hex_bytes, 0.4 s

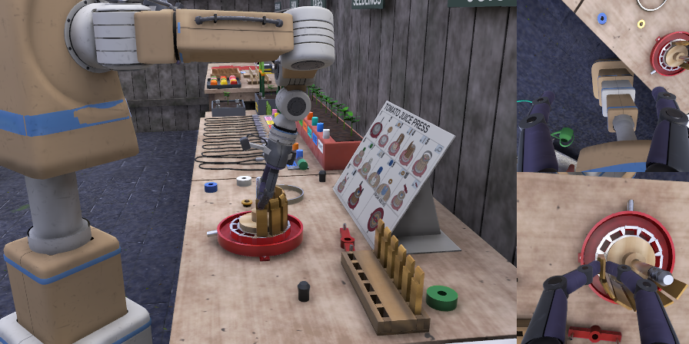R -2 413 1043, -30 95 0, -8 -2 100, 0, tips 0 -9 145, 0 8 146. L -263 112 1335, 0 100 0, 76 0 -65, 126, tips 0 75 146, 0 -74 147. Base. Camera 533, -1 31 95, 100 2 0

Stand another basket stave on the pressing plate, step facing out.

7F7801819800800800EDD80070C85C800952892800800800800800800000800800800800800800800800800
